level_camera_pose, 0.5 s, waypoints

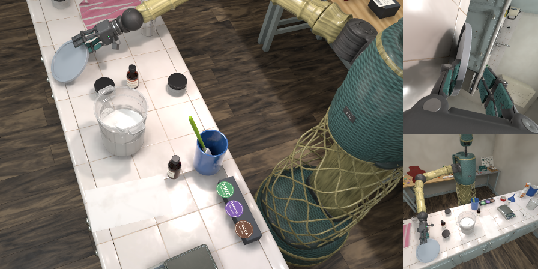R -334 1231 1206, -86 38 -35, -35 -92 -15, 49. Camera 1359, 10 83 55, 99 -12 0
R417808552414538465465408485049

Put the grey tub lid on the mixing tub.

R419813553418547467457412482049
